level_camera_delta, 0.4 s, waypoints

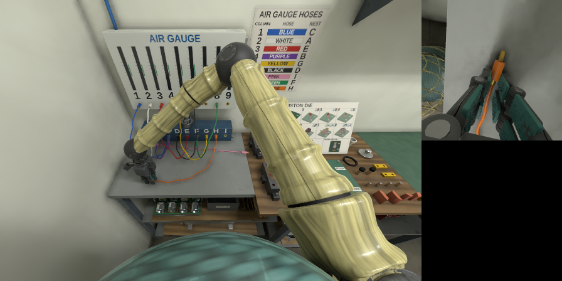R -307 683 417, -2 100 1, 11 0 99, 14. Base. Camera 1564, 0 70 72, 100 0 0

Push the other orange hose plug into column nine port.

R524450499499519500487 B500500500
